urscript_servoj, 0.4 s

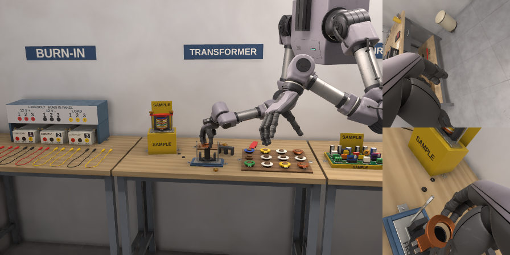R joints -2 0 82 -37 -73 84, 408 -372 99, 1 0 -100, 26 -97 1, 49, tips 15 15 124, 23 79 125, 5 78 125, -12 42 56, -28 40 51. L joints -10 35 139 14 -100 15, 361 395 352, -16 28 -95, -99 -2 16, 96, tips 15 12 123, 26 -105 124, 5 -106 125, -16 -106 122, -40 -102 103. Torso joints 718. Base. Camera 866 1434 686, -20 -95 -26, -98 21 -2
servoj([-0.0314, 0.0037, 1.4324, -0.6533, -1.2705, 1.4659]) # right
rq_move(126) # right
set_thumb([0.015, 0.015, 0.124]) # right
set_index([0.023, 0.079, 0.125]) # right
set_middle([0.005, 0.078, 0.125]) # right
set_ring([-0.012, 0.042, 0.056]) # right
set_little([-0.028, 0.040, 0.051]) # right
servoj([-0.1704, 0.6044, 2.4260, 0.2454, -1.7512, 0.2583]) # left
rq_move(0) # left
set_thumb([0.015, 0.012, 0.123]) # left
set_index([0.026, -0.105, 0.124]) # left
set_middle([0.005, -0.106, 0.125]) # left
set_ring([-0.016, -0.106, 0.122]) # left
set_little([-0.040, -0.102, 0.103]) # left
set_torso([0.718])
set_base([0.000, 0.000, 0.0000])

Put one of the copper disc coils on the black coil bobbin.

servoj([-0.0350, 0.0030, 1.4189, -0.6565, -1.2517, 1.4698]) # right
rq_move(164) # right
set_thumb([0.015, 0.027, 0.123]) # right
set_index([0.023, 0.072, 0.125]) # right
set_middle([0.005, 0.073, 0.124]) # right
set_ring([-0.012, 0.043, 0.056]) # right
set_little([-0.027, 0.040, 0.051]) # right
set_base([0.000, 0.000, -0.0003])
